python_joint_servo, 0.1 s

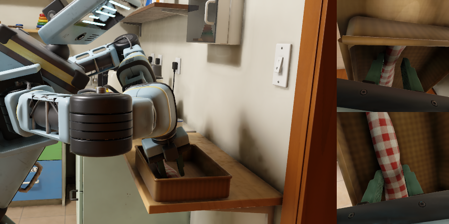R joints 136 69 -105 136 -98 64 -24, 432 -229 43, 31 27 -91, 95 0 32, 36. L joints 146 8 -112 116 -100 53 20, 432 -69 41, 31 -29 -91, 95 0 33, 32. Torso joints 353. Base. Camera 167 -1125 381, 26 95 -18, 97 -25 5
right.servo_j([2.373, 1.211, -1.829, 2.376, -1.708, 1.116, -0.412])
right.gripper.move(0.036)
left.servo_j([2.543, 0.146, -1.947, 2.017, -1.741, 0.925, 0.340])
left.gripper.move(0.032)
torso.move(0.353)
base.move(0.000, 0.000, 0.000)

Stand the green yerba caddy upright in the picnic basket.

right.servo_j([2.426, 1.258, -1.778, 2.397, -1.613, 1.178, -0.449])
left.servo_j([2.599, 0.194, -1.899, 2.062, -1.662, 0.965, 0.307])
left.gripper.move(0.035)
